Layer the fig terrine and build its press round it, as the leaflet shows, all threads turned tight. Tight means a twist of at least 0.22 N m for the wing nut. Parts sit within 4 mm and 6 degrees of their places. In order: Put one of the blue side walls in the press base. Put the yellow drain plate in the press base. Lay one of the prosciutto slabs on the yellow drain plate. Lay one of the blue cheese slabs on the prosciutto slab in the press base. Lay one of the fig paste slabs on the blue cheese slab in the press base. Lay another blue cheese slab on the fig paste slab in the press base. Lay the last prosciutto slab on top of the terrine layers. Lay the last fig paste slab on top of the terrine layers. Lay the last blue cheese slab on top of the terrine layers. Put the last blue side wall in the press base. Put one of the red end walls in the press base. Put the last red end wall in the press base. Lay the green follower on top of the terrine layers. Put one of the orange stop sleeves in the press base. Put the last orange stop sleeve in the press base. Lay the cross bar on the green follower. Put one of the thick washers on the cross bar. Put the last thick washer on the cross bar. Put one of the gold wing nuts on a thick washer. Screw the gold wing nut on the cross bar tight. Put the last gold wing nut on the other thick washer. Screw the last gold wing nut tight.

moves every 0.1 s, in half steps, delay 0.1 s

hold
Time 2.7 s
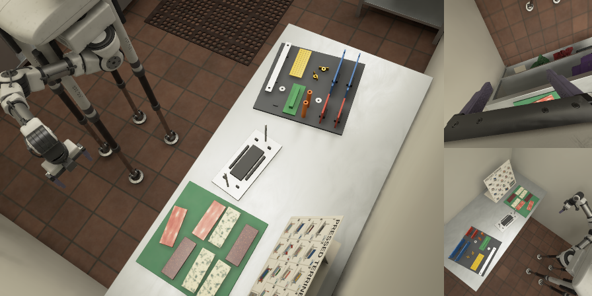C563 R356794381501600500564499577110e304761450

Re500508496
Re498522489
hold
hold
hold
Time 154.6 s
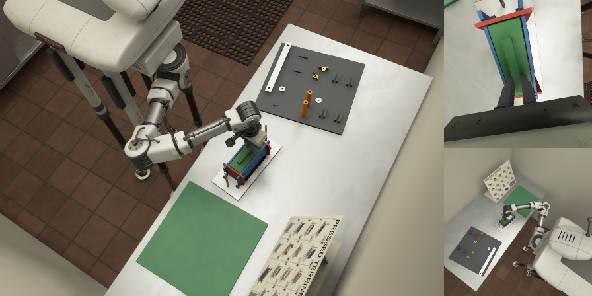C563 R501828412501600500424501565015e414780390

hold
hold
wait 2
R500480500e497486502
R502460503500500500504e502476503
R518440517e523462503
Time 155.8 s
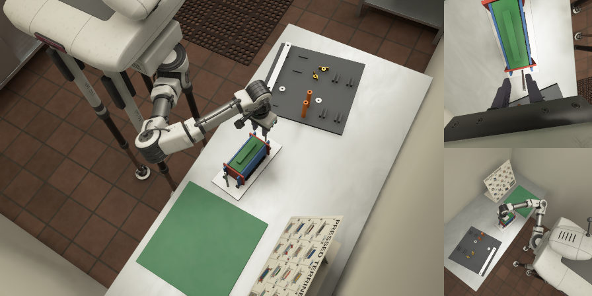C563 R512812422501600500424501565030e429769390

R579500576e602478517
R578502574e603482523
R581504575e604490528
R581504575e601490534
R579506576500500500500e598492541
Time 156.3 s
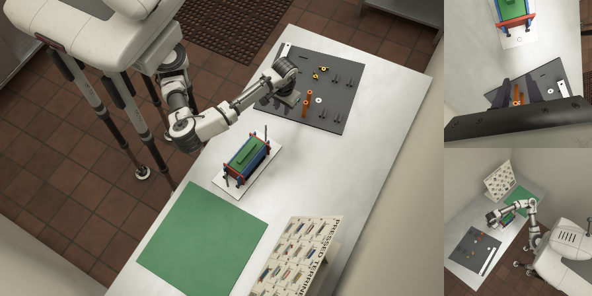C563 R533812442500600500424500565030e456763395

R578506574e595496545
R576510571e590502548
R570516565e580506547
R557524554e565510540
R542528542e547512530
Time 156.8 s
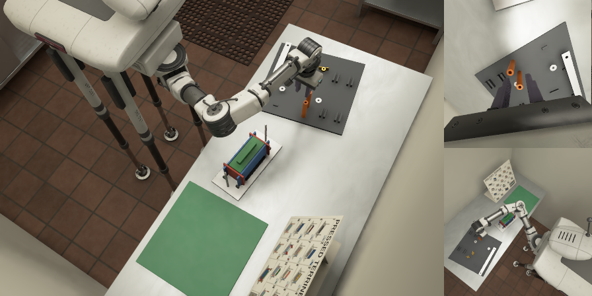C563 R553815460500600500424500565030e481763407

R526526524
R515522512
R505512504
hold
hold
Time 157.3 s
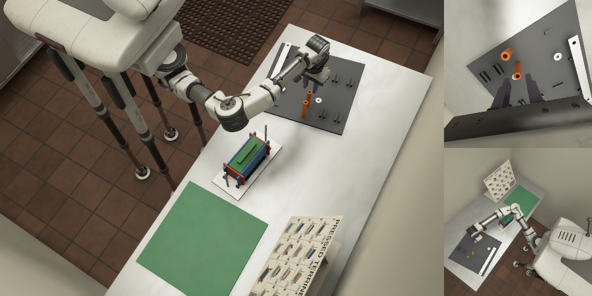C563 R560821466500600500424500565030e488766412

hold
R500512500
R500524500
R500532500
R500534500
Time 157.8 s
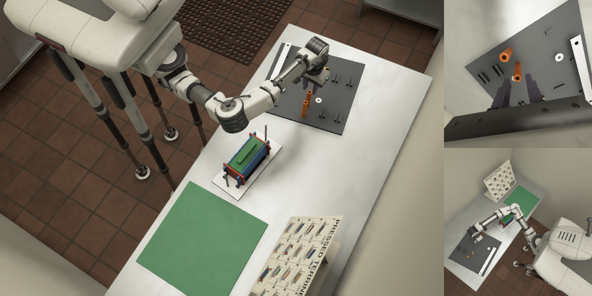C563 R560825466500600500424500565030e488768411

R500534500e503512498
R501530502e504508500
R500518500
hold
hold
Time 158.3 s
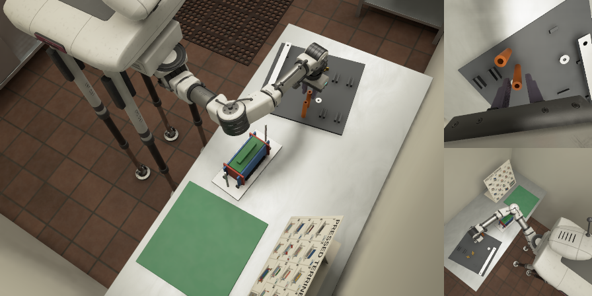C563 R560831466500600500424500565030e489770411

R500498500500500500480
hold
hold
hold
hold
hold
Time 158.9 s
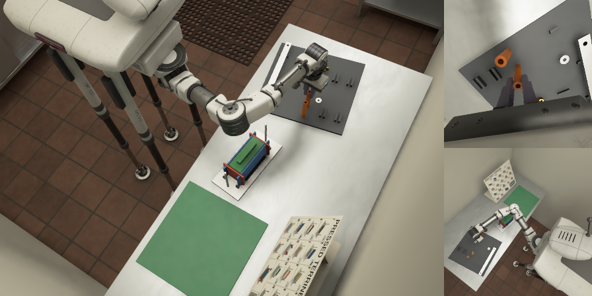C563 R560831466500600500424500565016e489770411

hold
R500500500500500500494
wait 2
R500476500
R496452500
R473430498e476464496
R445424494e456456485
R425420492e443460476
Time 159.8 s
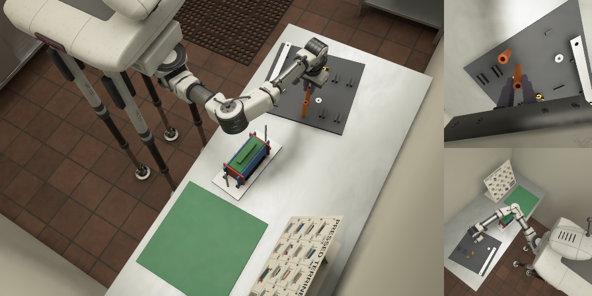C563 R558822466500600500424501565016e487766410

R418422485e447492467
R416430467
R420440446
R425450428
R430458416e408494465
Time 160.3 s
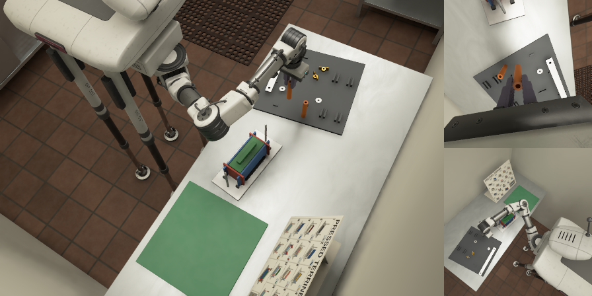C563 R538803460501600500424501565016e470761402

R436468410499498503500e401488472
R441472412e408494477
R450480423e425506481
R461486437
R473496456
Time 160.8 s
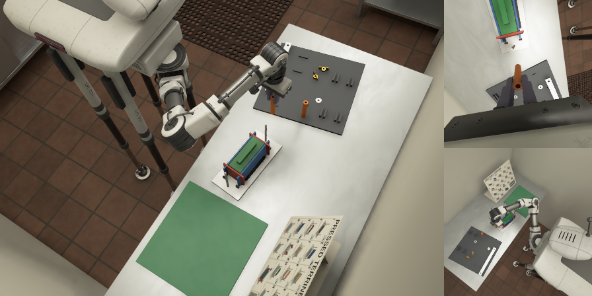C563 R521794438500600500423500564016e447761394

R483502473
R492502486
hold
R500500500
hold
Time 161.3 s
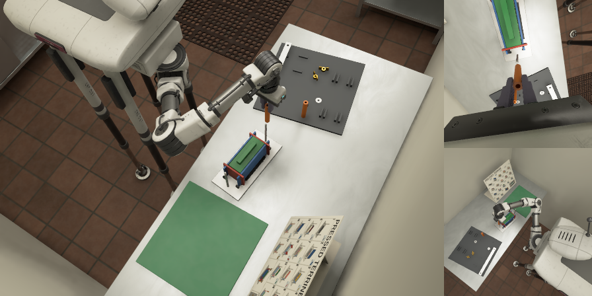C563 R517794432500600500423500564016e441763393

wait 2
R499502498
R497502495
R496504493
R496504493
R496504493501500502500
R498504492
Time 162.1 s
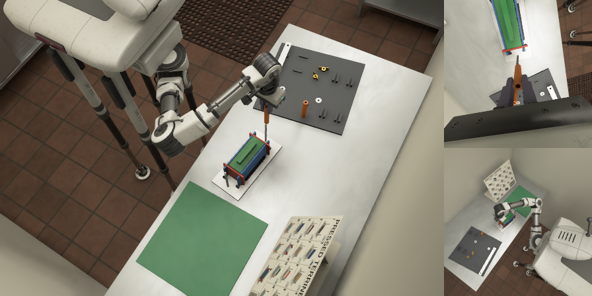C563 R516795430500600500423500564016e440764392

R498506492
R498510497
R498512501
R500512500
R500512500e494502499
